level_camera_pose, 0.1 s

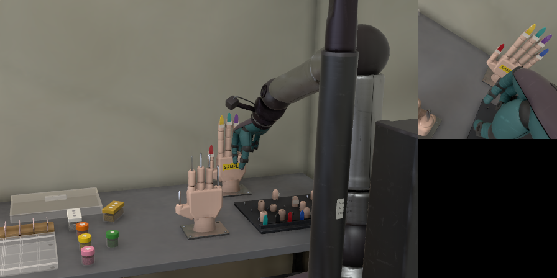R 83 447 1402, -16 99 -4, -31 -1 95, 16, tips 15 25 125, 15 69 125, 6 44 74, -10 40 66, -22 39 60. Camera 616, 0 27 96, 100 -1 0
R521612601484599496469499595016t500500500i500500500m500500500r500500500l500500500

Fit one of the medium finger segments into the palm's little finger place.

R531624609484599498485500599016t500499500m499500499
